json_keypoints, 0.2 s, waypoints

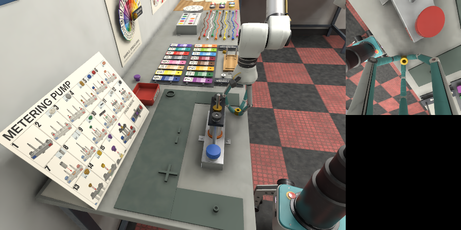R 410 -66 13, 0 0 -100, 62 -78 0, 21, tips 0 -14 200, 16 9 199, -16 9 199. Base. Camera 398 582 550, 31 -68 -66, -93 -36 -7
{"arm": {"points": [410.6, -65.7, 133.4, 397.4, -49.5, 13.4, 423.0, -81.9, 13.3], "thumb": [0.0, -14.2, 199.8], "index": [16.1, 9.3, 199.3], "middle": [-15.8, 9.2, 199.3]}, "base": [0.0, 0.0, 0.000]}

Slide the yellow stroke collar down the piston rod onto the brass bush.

{"arm": {"points": [410.5, -65.8, 133.4, 402.0, -55.4, 13.5, 418.3, -76.0, 13.4], "thumb": [0.0, -11.3, 198.8], "index": [14.2, 8.0, 199.0], "middle": [-12.0, 7.3, 199.2]}, "base": [0.0, 0.1, 0.000]}
